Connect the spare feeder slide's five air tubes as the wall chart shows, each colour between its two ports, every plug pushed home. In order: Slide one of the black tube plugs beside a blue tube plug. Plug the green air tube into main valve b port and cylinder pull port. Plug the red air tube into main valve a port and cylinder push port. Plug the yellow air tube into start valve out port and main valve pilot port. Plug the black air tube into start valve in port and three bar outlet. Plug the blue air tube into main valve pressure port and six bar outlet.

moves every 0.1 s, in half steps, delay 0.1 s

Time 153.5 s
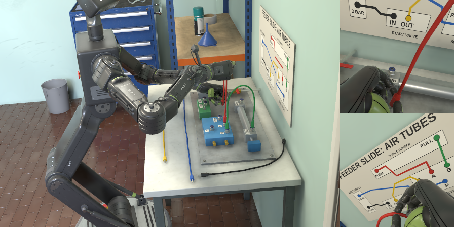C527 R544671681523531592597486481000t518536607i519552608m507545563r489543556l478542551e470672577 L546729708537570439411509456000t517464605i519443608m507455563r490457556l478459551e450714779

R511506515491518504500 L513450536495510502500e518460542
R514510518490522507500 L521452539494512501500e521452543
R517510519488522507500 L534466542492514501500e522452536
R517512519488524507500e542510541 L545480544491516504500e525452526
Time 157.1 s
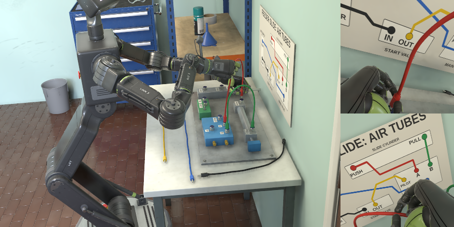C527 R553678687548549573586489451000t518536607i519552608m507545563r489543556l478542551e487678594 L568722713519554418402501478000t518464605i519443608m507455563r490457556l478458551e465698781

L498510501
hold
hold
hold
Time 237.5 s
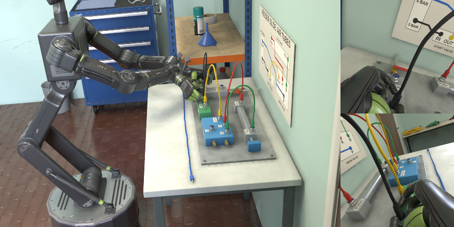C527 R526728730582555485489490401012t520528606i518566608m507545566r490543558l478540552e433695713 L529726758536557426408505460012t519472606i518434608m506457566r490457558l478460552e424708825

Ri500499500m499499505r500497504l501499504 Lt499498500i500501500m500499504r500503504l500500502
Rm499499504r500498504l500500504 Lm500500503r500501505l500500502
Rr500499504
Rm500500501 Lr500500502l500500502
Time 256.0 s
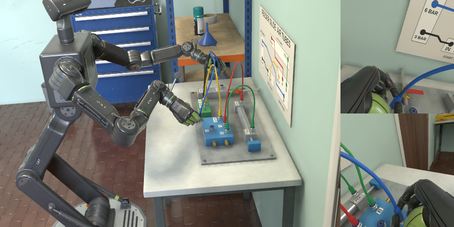C527 R515718653570568521529500404001t519535606i518557608m506545562r490543556l478542551e442696599 L547718772525561425404503471002t518466606i519444608m506455563r490457556l478458551e436698792

hold
L498496496
R498496496
hold
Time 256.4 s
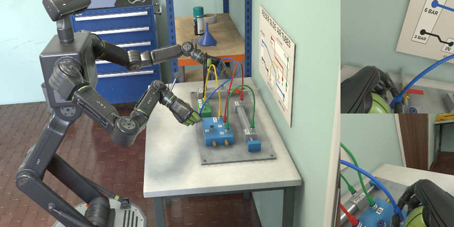C527 R515718653570568521529500404001t519535606i518557608m506545562r490543556l478542551e442696599 L547718772525562425404503471001t518466606i519444608m506455563r490457556l478458551e436698792

hold
hold
hold
Rt499516492i504482487
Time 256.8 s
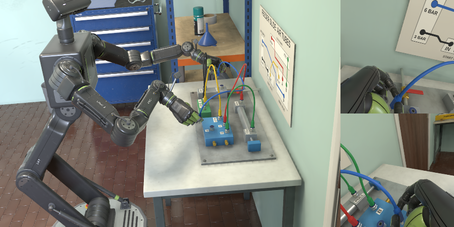C527 R515717653570568521529500404001t519535606i518557608m506545562r490543556l478542551e442696599 L547717771524562425404503471001t518466606i519444608m506455563r490457556l478458551e436698792

hold
hold
hold
hold
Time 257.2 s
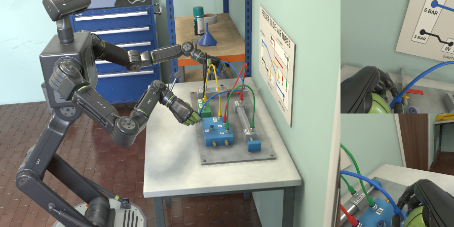C527 R515717653570568521529500404001t518535606i519557608m506545562r490543556l478542551e442696599 L547717771524562425404503471001t518466606i519444608m506455563r490457556l478458551e436698792

hold
hold
R516502506499500492500 L501496482493500499500t503482490
R532506514498500486500 L504498463483498496500
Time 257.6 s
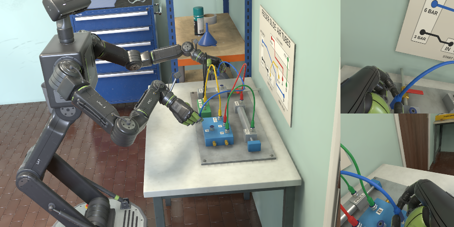C527 R515717653571568521529499404001t518535606i519557608m506545562r490543556l478542551e442696599 L547717771525561425404503471001t518466606i519444608m506455563r490457556l478458551e436698792

R540510517498498481500 L508500453479498496500
R541510519497498479500 L508500453481500495500
R535510515498500486500e511504526 L508504457485500496500
R526510510500500491500e511500519 L505506467490500498500
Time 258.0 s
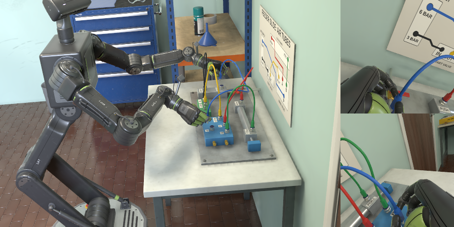C527 R525720657579558521530493405001t518535606i519557608m506545562r490543556l478542551e444698604 L549717761526549417405501470001t519466606i519444608m506455563r490457556l478458551e436701788

R513504505 L501504482
hold
hold
hold
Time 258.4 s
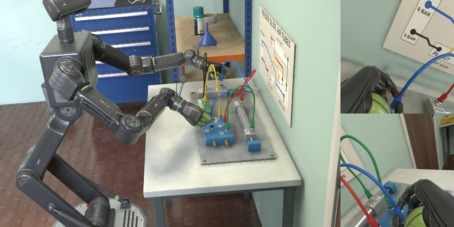C527 R528721658580556521530493405001t518535606i519557608m506545562r490543556l478542551e445698606 L549719758526546415404500470001t519466606i519444608m506455563r490457556l478458551e437703785

L497496499
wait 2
L497496499502500495500
L497496499503500492500
L497498497505500491500
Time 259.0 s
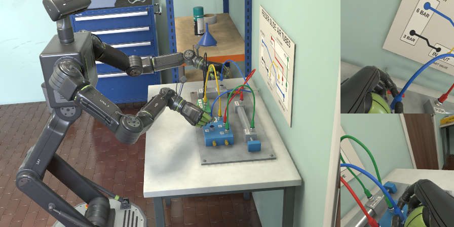C527 R528721658580556521529493405001t518535606i519557608m506545562r490543556l478542551e445698606 L549718758528547416405503470001t519466606i519444608m506455563r490457556l478458551e437703785

Ri504482485 L497498499506500493500
hold
hold
hold
R499504498 L497502497
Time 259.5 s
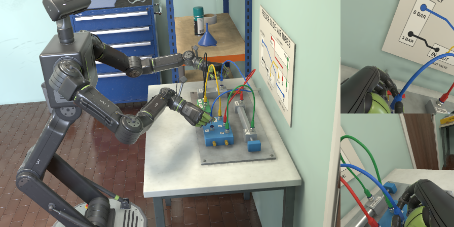C527 R528721658580556521529493405001t518535606i519557608m506545562r490543556l478542551e445698606 L550719758529548417405507471001t519466606i519444608m506455563r490457556l478458551e436704785

R500510500 L497508497
R498514501 L499512498
R497512499 L499512498
R497512499 L497510499
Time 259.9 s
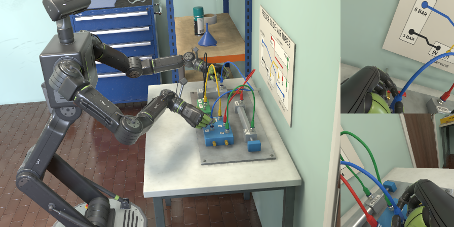C527 R528723658580556521529493405001t518535606i519557608m506545562r490543556l478542551e444699607 L550721758529548417405507470001t519466606i519444608m506455563r490457556l478458551e436705784

R497510499e494512507 L497508497
R497508499 L497506497
L497504499500500500500
hold
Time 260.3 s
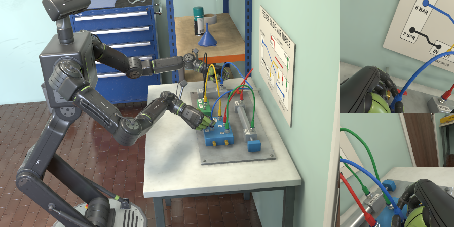C527 R528725658581556521529493405001t518535606i519557608m506545562r490543556l478542551e443701607 L550722758530547417405508470001t519466606i519444608m506455563r490457556l478458551e436705783

hold
hold
R496514500t502519490i505479482 L497512497t501478487i504520486
R496526500t502520490 L495522498t501477486i504520485
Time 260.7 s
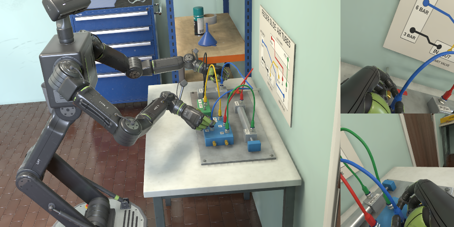C527 R528725658581555521529493405001t518535606i519557608m506545562r490543556l478542551e443701607 L550723758530547417405508470001t520466606i519444608m506455563r490457556l478458551e436705783

R496532500t502520489i505478481 L495532498
R495536502499500503500i505478482e487522510 L496536500
R495544502t500520490e483528512 L496542500
R495546502t500522487i504480486e482526510 L496548500
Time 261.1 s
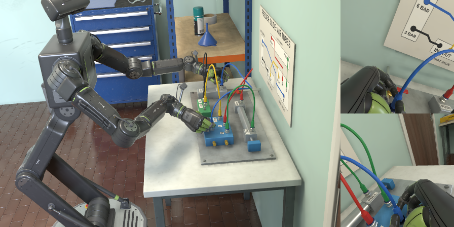C527 R528728658581554521529493405001t521535605i519557607m506545562r490543556l478542551e442703608 L550725758530547417405509470001t521465606i519443608m506455563r490457556l478458551e437705781

R495542502 L496542500
hold
hold
R497520499 L496524500
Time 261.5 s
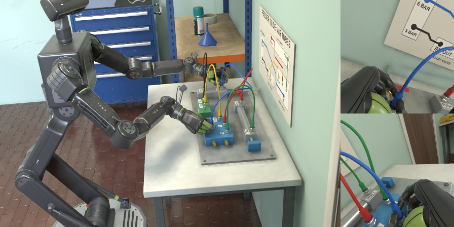C527 R528730658582554520529492405000t523536605i519557608m506545562r490543556l478542551e441705609 L550726758531546417405510470000t523464605i519443608m506455563r490457556l478458551e438705780

R497508499 L497510499
R497498499 L499498498
R499490498 L498488496
R499488498 L499486498
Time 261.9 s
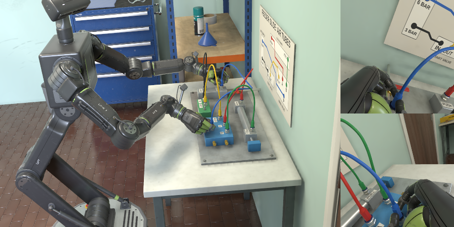C527 R528729658580556520529493405000t522536605i519558608m506545562r490543556l478542551e441705609 L550726758530548417405508470000t522464605i519443608m506455563r490457556l478458551e437706781

Rt500521487i505478484
hold
hold
R497496499t500517489i504482487 L497494499t500483489i504518487
R497500499t500507497i502492496 L497496499t500493496i502508496
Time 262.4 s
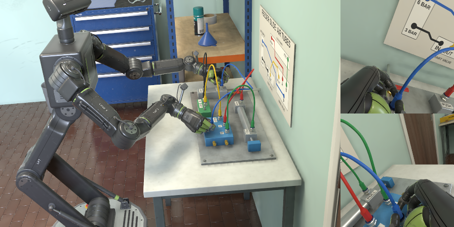C527 R528729658580556520529493405000t520536606i518557609m506545562r490543556l478542551e441705609 L550726758529548417405507470000t521464606i518443608m506455563r490457556l478458551e436706782

Rt500499500i500501500 Lt500501500i500499500
Rt500497500i499503500 L498498496t500503500i499497500
Rt500495500i499505500 Lt500504500i499495500
Rt498492500i499508498m500499505r500498503l500500502 L499498498t498508500i499492499m500501505r500500503l500500502
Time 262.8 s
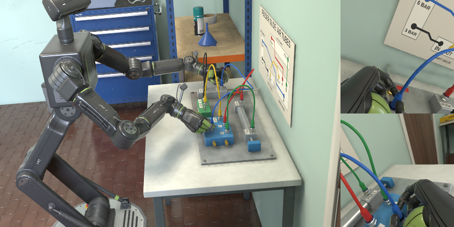C527 R528729658580556520529493405004t521534606i518560609m506545562r490543556l478542551e441705609 L550726758530547417405507470003t521466606i518441609m506455563r490457556l478458551e436706782

Rt497493501i499506499m500498507r500498506l501498505 Lt497507501i499494499m500502507r500502506l501502505
Rt498498500i500502499m500499509r500500505l500499503 Lt497502501m500502508r500501504l501503505
Rt499501500m500500506r500500503l500498505 Lm500500506r500503504l501502504
Rm500501504r500500502l500499504 Lt499498500i500501500r500502504l500500503
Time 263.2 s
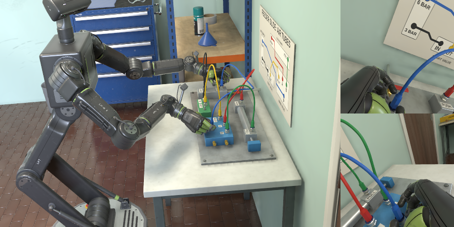C527 R528729658580556520529493405014t518526606i517566608m506543570r490541561l479540555e441705609 L550726758529547417405507470013t518474606i517434608m506457570r490458561l479460555e437706782

Rr500500502l501499503 Lm500499502l500500502
Rr500500502 Ll500500502
Rm500500501r500500502l500500501 L497498499m500500501r500499501
Rl500500501
Rr500499501
Rr500499501
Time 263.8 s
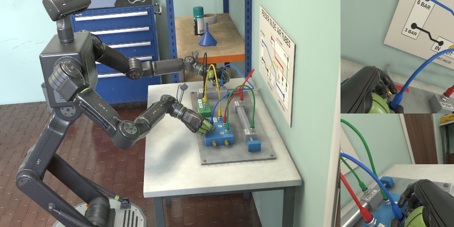C527 R528729658580556520529493405012t518528606i518566608m506544574r490540566l479539560e441705609 L550726758529547417405507470011t517472606i517435608m506457574r490460566l478461559e436706782

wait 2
R482494495 L493494509
R465486489 L488490523
R457474486e490494472 L487486530
R456462484498498501500 L487480530
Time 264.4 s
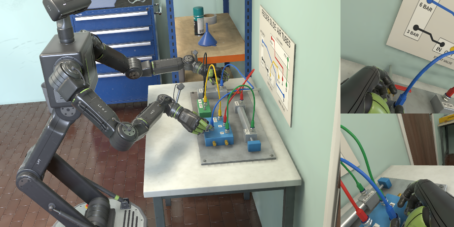C527 R523727656580556521529493405012t518528606i518566608m506544574r490540566l479539560e439705607 L549725761529547417405507470011t517472606i517435608m506457574r490460566l478461559e436706783

R456450480489488505500 L486468528
R457444475481476511500 L482458528502500499500
R458448475474468516500 L459454522509504500500e466490547
R458454475469462520500 L437454515516506502500
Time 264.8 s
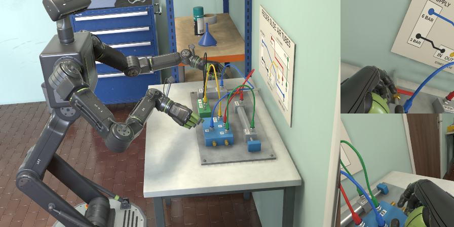C527 R513717652574563524541486410012t518528606i518566608m506544574r490540566l479539560e436701597 L545718768530548418405508471011t517472606i517435608m506457574r490460566l478460559e433704788

R458458475468460521500e484436433 L420458507519508503500
R461458476469460518500e481434436 L414462503520508502500
R461460476469460520500 L413464501520508502500
R461460476468460521500 L413464501520510502500
